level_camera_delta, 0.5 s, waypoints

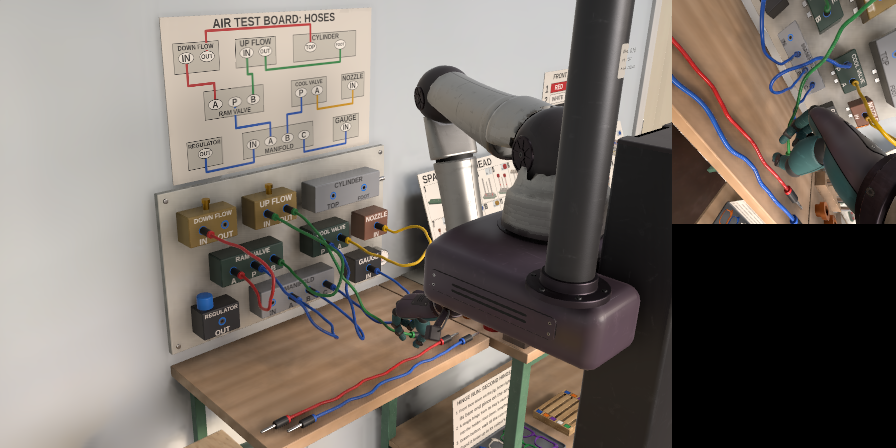R 152 712 1235, 2 92 38, -82 -20 53, 7, tips 15 31 124, 15 63 126, 7 44 74, -10 40 66, -21 39 60. Base. Camera 1604, 0 35 94, 100 0 0

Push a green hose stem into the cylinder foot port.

R530512520506498498499t500500499i500500499m500500500r500499500l500500500 B500500500
